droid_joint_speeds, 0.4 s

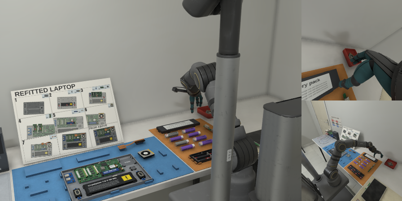R joints -6 30 -25 87 -26 35 62, 580 -198 87, 8 -7 -99, 54 -83 10, 65, tips 13 1 104, 18 78 106, 3 79 106. Torso joints 425. Base. Camera -607 621 637, 85 -41 -34, -44 -90 -2

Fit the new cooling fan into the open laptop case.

[-0.82, -0.35, -0.13, 0.48, -0.33, 0.55, 0.97, 0.19, 0.000, 0.000, 0.000, 0.000, 0.000, 0.000, 0.000, 0.000, 0.000, 0.000, 0.000, 0.000, 0.000]
